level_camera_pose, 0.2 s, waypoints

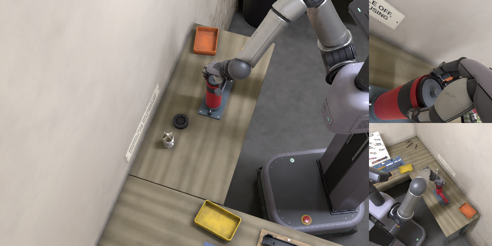R 66 1314 856, 0 100 0, -65 0 76, 50, tips 12 7 104, 18 69 105, 3 71 105, -11 66 102. Camera 1480, -2 88 47, 100 3 0
R517828464500600500435500576050t500500500i500500500m500500500r500500500

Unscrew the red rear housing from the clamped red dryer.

R517828463500600500405500530035t500530494i499484497m500490499r501495499
